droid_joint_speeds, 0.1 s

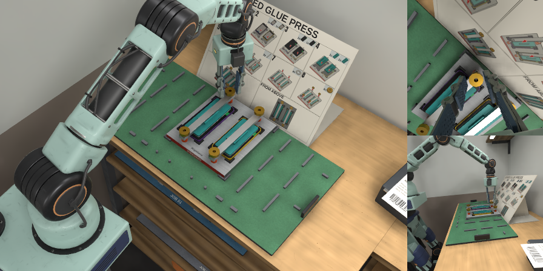R joints 11 53 16 73 -15 56 -44, 639 -18 82, 0 0 -100, 78 -62 0, 37. Torso joints 414. Base. Camera -250 -516 1137, 52 34 -78, 56 -83 1

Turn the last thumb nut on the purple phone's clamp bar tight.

[0.26, 0.10, 0.46, -0.03, -0.42, 0.11, -1.93, 0.73, 0.000, 0.000, 0.000, 0.00]
